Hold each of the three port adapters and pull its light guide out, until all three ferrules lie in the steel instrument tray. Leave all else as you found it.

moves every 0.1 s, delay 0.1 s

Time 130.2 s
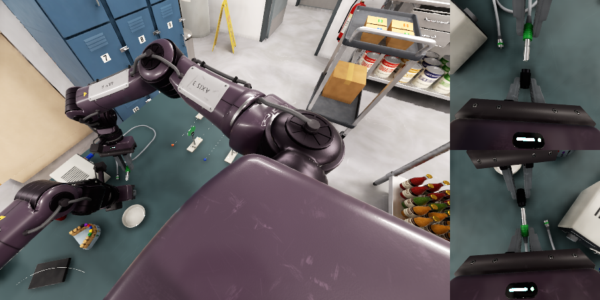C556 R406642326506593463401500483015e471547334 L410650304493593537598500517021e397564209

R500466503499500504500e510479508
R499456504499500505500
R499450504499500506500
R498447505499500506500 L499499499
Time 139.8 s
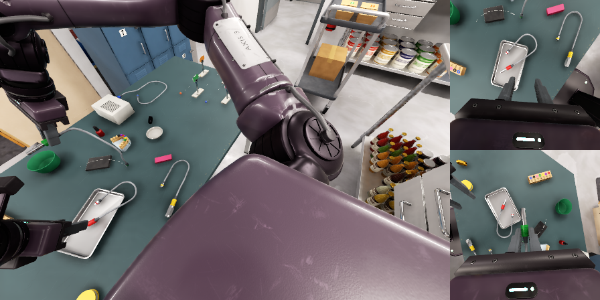C556 R391581313462590480423480560015e491522344 L408605269491594534599511497042e393537176

R491514501499514498500e486504493
R494519500498512497500
R497524498498511498500
R499528497498509498500
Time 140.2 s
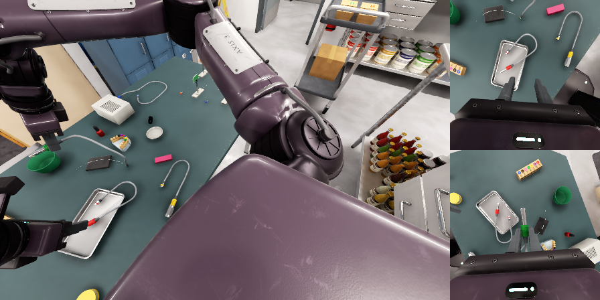C556 R387588314462592486436485576015e486524341 L408605269491594534599511497042e393537176

R502533495497506498500
R504537493497505498500
R506539490497504498500
R506540487497503498500
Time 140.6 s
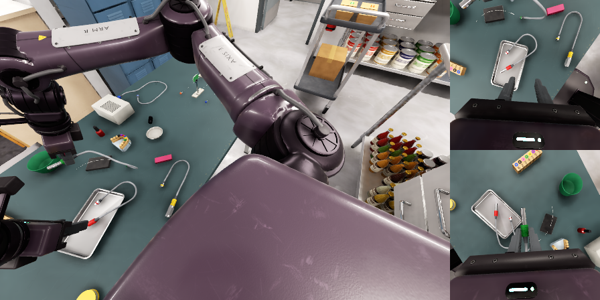C556 R387604311464592486444491582015e483532342 L408605269491594534599511497042e393537176

R506542482497502498500e493520499
R507543477497501498500e489520495
R507542475498500499500e490521495
R507542475498500499500
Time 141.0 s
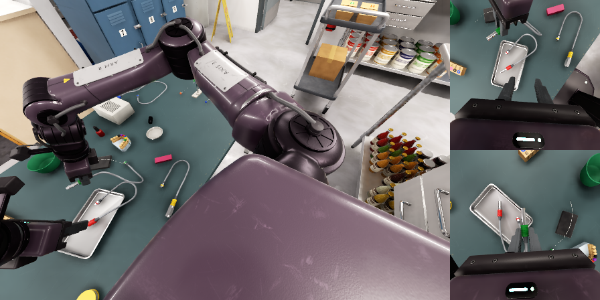C556 R389623303467593483446496584015e481541342 L408605269491594534599511497042e393537176

R507537477498500499500
R506530482498500499500
R504520487
R503511492499500500500
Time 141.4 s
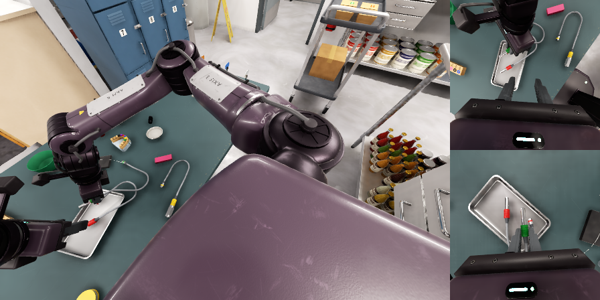C556 R392638294468593480446500584015e477550340 L409605269491594534599511497042e393537176

R502504497
hold
hold
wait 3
R500499501
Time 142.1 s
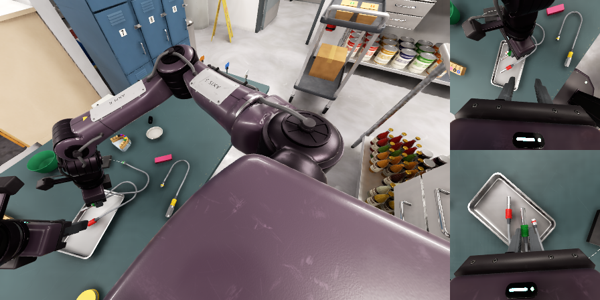C556 R392640293468593479446500584015e477552340 L408605269491594534599511497042e393537176

hold
hold
hold
R502503499
R502508499
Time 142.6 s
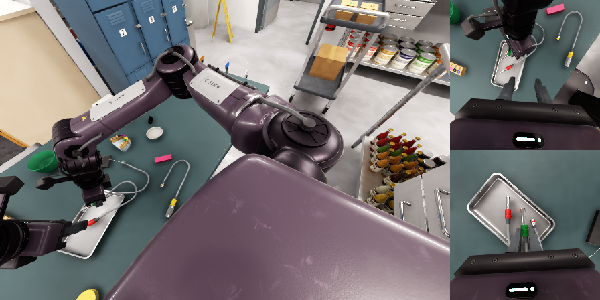C556 R392641293468593479446500584015e477552340 L408605269491594534599511497042e393537176

R503515499500500499500
R503518499
R503515499
R503510499
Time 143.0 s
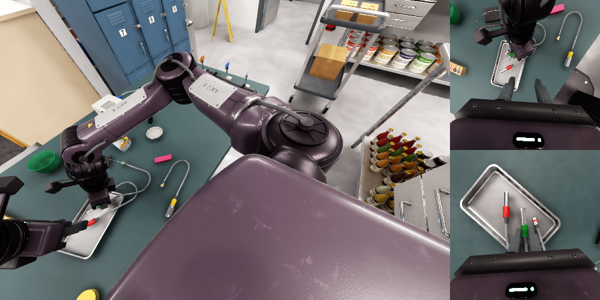C556 R392647292469593479446501584015e476555339 L408605269491594534599511497042e393537176

hold
hold
hold
R501500500500500500510
hold
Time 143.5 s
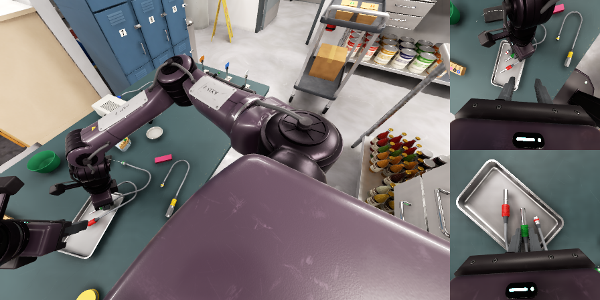C556 R393649292469593480446501584015e476556339 L408605269491594534599511497042e393537176

hold
hold
hold
hold
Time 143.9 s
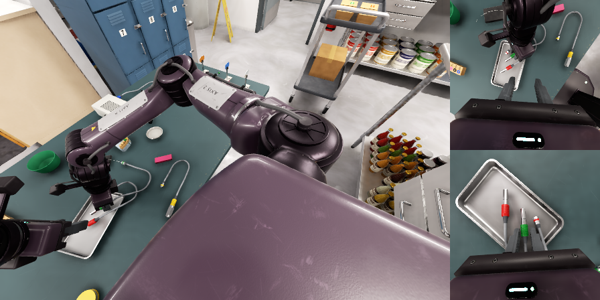C556 R393649292469593480446501584025e476557338 L408605269491594534599511497042e393537176

hold
hold
R501495500e498495499 L506503501500501499500
R502491501 L513507503500502499500
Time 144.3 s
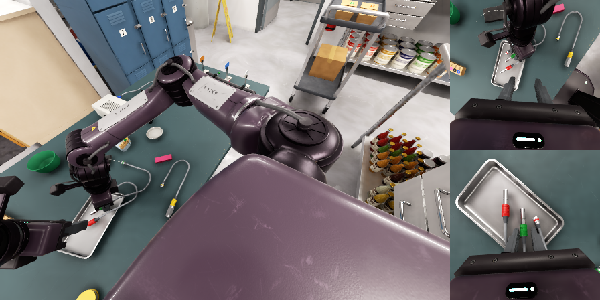C556 R393649292469593479446501584025e476557338 L409605269491594534599510497042e393537176

R502484501 L523515505501503498500
R505478502 L532522507501505497500
R510475503500498500500 L540528509501507497500
R516476504500495500513 L544531511501508497500
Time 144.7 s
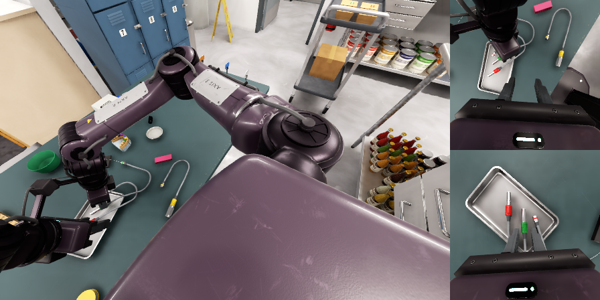C556 R395640293469593479445500583025e479551341 L422615272498593536599506489042e392542182

R526481504500491500500 L546532511500508497500e498518529
R536487505500488500500 L546531511501508496500e500518530
R546494506500485500500 L542528509501507496500
R553498507500482500500e536496518 L534524507501505497500
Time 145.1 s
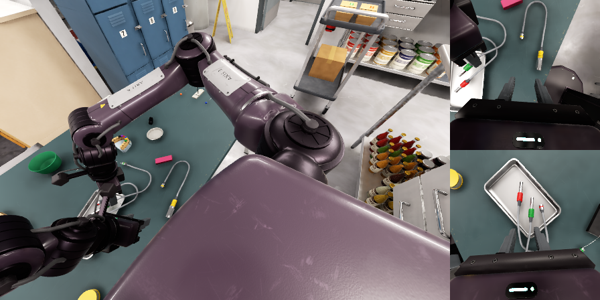C556 R407635295472593475434500575038e486547346 L439628276506593536598502479042e392548192

R553497507500481500500e538493518 L523514506501504498500
R555499506500481500500e539494515 L514509502
R555499507500481500500 L506503500
R554500507500481500500
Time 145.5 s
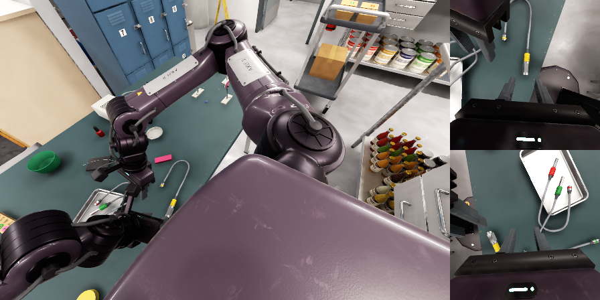C556 R430634298479593469415499553038e503545354 L448634279510593536597499474042e392554199

R549499506500482499500 L500500499
R542499505500485499500
R530499503500489500500
R518500501500493500500 L500499499
